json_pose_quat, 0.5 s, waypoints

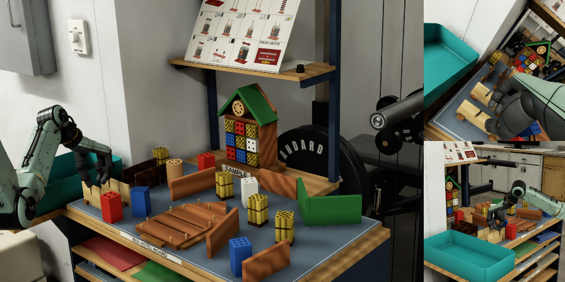R 509 406 812, 0 0 -100, 98 19 0, 23, tips 19 35 148, 31 77 150, 8 77 150, -14 48 80. Base. Camera -96 -1188 1473, 52 79 -32, 82 -56 -6
{"arm": {"position": [0.509, 0.406, 0.812], "rotation": [0.002, -0.637, -0.771, 0.000], "gripper": 0.023, "thumb": [0.019, 0.035, 0.148], "index": [0.031, 0.077, 0.150], "middle": [0.008, 0.077, 0.150], "ring": [-0.014, 0.048, 0.080]}, "base": [0.000, 0.000, 0.000]}

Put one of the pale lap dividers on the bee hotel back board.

{"arm": {"position": [0.509, 0.403, 0.785], "gripper": 0.008, "thumb": [0.019, 0.042, 0.148], "index": [0.031, 0.069, 0.150], "middle": [0.008, 0.068, 0.150]}}
